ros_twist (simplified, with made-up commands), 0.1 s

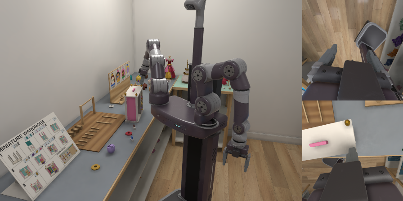R -143 -634 259, 18 -20 -96, -74 -67 0, 0. L 43 374 107, 0 0 -100, 33 -94 1, 94. Base. Camera 989 863 867, -59 -71 -38, -77 64 -1

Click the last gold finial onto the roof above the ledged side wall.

right_twist: {linear: {x: 0.000, y: 0.000, z: 0.000}, angular: {x: 0.00, y: 0.00, z: 0.00}}
right_gripper: {position: 0.024}
left_twist: {linear: {x: 0.000, y: 0.000, z: 0.000}, angular: {x: 0.00, y: 0.00, z: 0.00}}
left_gripper: {position: 0.094}
cmd_vel: {linear: {x: 0.000, y: 0.000}, angular: {z: 0.00}}
